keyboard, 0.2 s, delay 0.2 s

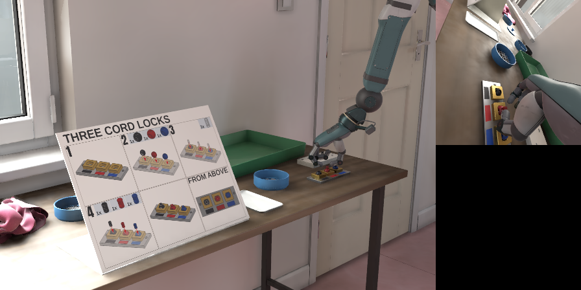R 323 536 1692, 0 100 9, -100 0 3, 9, tips 17 30 107, 18 64 108, 6 43 72. Base. Camera 563, 0 27 96, 100 0 0

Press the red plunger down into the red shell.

> r3
